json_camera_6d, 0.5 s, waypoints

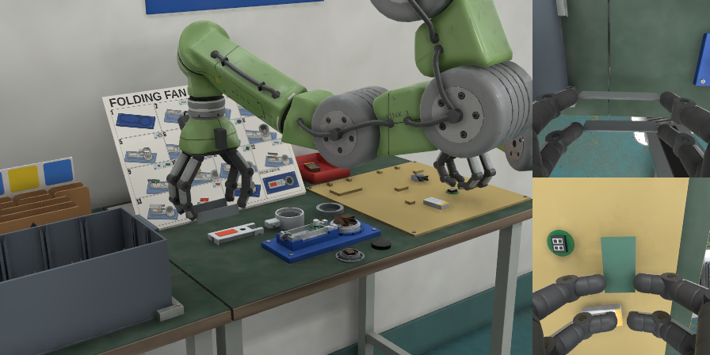R 428 23 1521, 2 95 31, 56 25 -79, 21, tips 18 -20 131, 18 18 131, -18 12 128, -18 -12 128. L -90 42 1162, 3 95 31, 84 -19 51, 75, tips 18 43 146, 18 -48 146, -18 -46 146, -18 46 146. Base. Camera 1327, -3 -95 -31
{"right": {"position": [0.428, 0.023, 1.521], "rotation": [0.831, -0.184, 0.526, 0.557, 0.247, -0.793], "gripper": 0.021, "thumb": [0.018, -0.020, 0.131], "index": [0.018, 0.018, 0.131], "middle": [-0.018, 0.012, 0.128], "ring": [-0.018, -0.012, 0.128]}, "left": {"position": [-0.090, 0.042, 1.162], "rotation": [-0.548, -0.242, 0.801, 0.836, -0.194, 0.514], "gripper": 0.075, "thumb": [0.018, 0.043, 0.146], "index": [0.018, -0.048, 0.146], "middle": [-0.018, -0.046, 0.146], "ring": [-0.018, 0.046, 0.146]}, "base": [0.000, 0.000, 0.000]}

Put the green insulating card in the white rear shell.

{"right": {"position": [0.244, 0.009, 1.461], "rotation": [0.830, -0.022, 0.558, 0.538, 0.300, -0.788], "gripper": 0.007, "thumb": [0.018, -0.017, 0.129], "index": [0.018, 0.013, 0.128], "middle": [-0.018, 0.012, 0.128], "ring": [-0.018, -0.012, 0.128]}, "left": {"position": [-0.090, 0.043, 1.161], "rotation": [-0.548, -0.242, 0.800, 0.836, -0.195, 0.514], "gripper": 0.061, "thumb": [0.018, 0.039, 0.146], "index": [0.018, -0.043, 0.146], "middle": [-0.018, -0.042, 0.146], "ring": [-0.018, 0.043, 0.146]}, "base": [0.000, 0.000, 0.000]}
